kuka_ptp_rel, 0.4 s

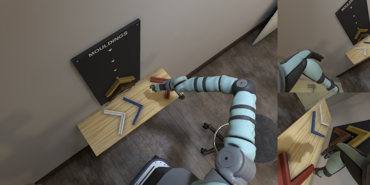R joints 41 79 -75 93 59 -16 -12, 469 -422 105, 34 -36 -87, 60 80 -10, 42, tips 13 12 105, 18 67 105, 3 66 105. L joints 125 84 -56 123 -115 130 -155, 283 193 638, 0 0 -100, -100 0 0, 81, tips 13 10 103, 18 -89 104, 3 -89 105. Torso joints 371. Base. Camera 267 -30 1235, 22 -24 -95, -75 -66 0

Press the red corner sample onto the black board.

R: PTP_REL {A1 1.63, A2 -0.46, A3 -5.02, A4 -7.91, A5 48.75, A6 2.90, A7 -37.67}
R: GRIP(42.0)
L: PTP_REL {A1 0.07, A2 -0.08, A3 0.10, A4 0.07, A5 -0.01, A6 0.15, A7 0.08}
